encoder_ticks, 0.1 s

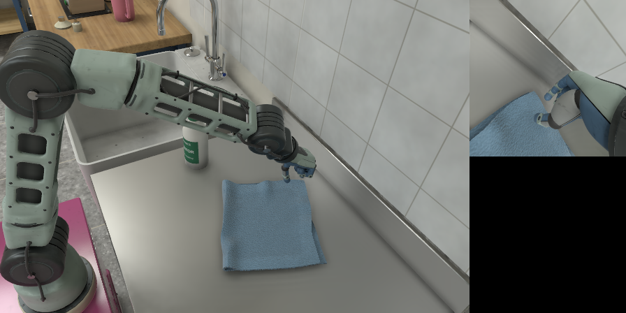R joints 15 13 -2 105 20 27 -28, 875 -217 64, 1 0 -100, 100 -6 1, 17, tips 13 19 104, 13 60 105, 6 36 62, -9 34 56, -18 33 49. Camera 420 -725 719, 36 65 -67, 89 -46 3
2217,2190,2021,3242,2270,2356,1729,17,13,19,104,13,60,105,6,36,62,-9,34,56,-18,33,49

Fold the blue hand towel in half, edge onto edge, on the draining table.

2200,2154,2008,3225,2238,2406,1769,16,13,19,104,13,60,105,5,36,62,-9,34,55,-18,33,50
